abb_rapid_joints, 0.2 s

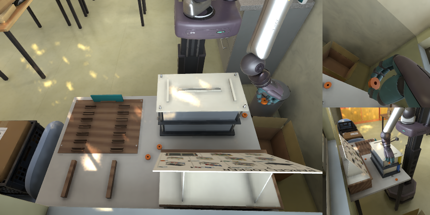R joints -49 55 -27 114 -71 -51 32, 393 270 256, 1 1 -100, 12 99 1, 20, tips 15 30 124, 23 64 125, 6 65 125, -10 42 56, -22 42 51. Torso joints 929. Base. Camera 887 -116 917, -57 -7 -82, -3 100 -6
MoveAbsJ [-48.6,55.4,-27.3,113.9,-71.5,-50.8,31.8], vmax, fine, tool0;
g_MoveTo 19.9;
Set_thumb [15.3,29.7,124.0];
Set_index [23.4,64.1,125.2];
Set_middle [6.3,65.0,125.4];
Set_ring [-9.8,41.8,56.2];
Set_little [-21.8,41.5,50.7];
Set_torso [929.0];
Set_base [0.0,0.0,0.0];

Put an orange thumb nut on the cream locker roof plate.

MoveAbsJ [-43.9,52.9,-33.2,106.4,-100.9,-65.2,29.7], vmax, fine, tool0;
g_MoveTo 4.8;
Set_thumb [16.9,46.5,118.6];
Set_index [22.0,55.4,122.5];
Set_middle [6.1,57.0,122.2];
Set_ring [-9.9,43.3,55.5];
Set_little [-21.4,41.5,50.6];
